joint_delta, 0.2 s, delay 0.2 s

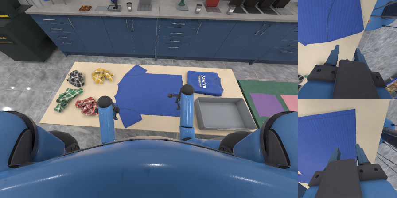R joints 3 0 114 0 -115 87, 423 -233 141, 0 0 -100, -100 0 0, 50. L joints 7 -12 127 0 -115 -97, 343 248 143, 1 0 -100, -100 0 -1, 50. Torso joints 764. Base. Head 0 62. Camera 95 -2 870, 47 0 -88, 0 -100 0

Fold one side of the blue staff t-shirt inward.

R498500500499500502500 L503500499501500497500 B505466500
